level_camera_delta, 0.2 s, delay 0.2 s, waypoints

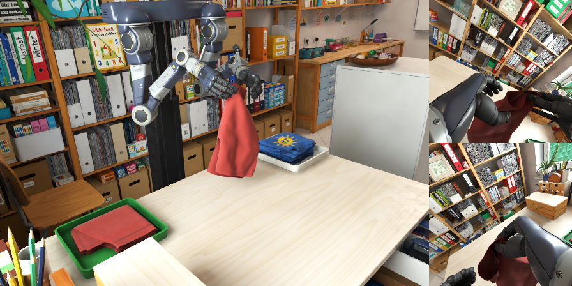R 56 281 1191, 84 53 -6, -7 0 -100, 0, tips 14 40 125, 20 53 126, 6 53 128, -13 47 122, -28 49 110. L 101 308 1275, -44 38 -82, -88 0 47, 51, tips 15 -14 124, 21 -81 125, 4 -80 125, -12 -81 122, -27 -83 109. Base. Camera 717, -2 38 92, 100 5 0

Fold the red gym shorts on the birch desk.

R499500500500500500500t505534483i500480491m499485492r500500500l500501500 L488506478500498500500t500501500i500500500m500500500r500500500l500500500 B500500500
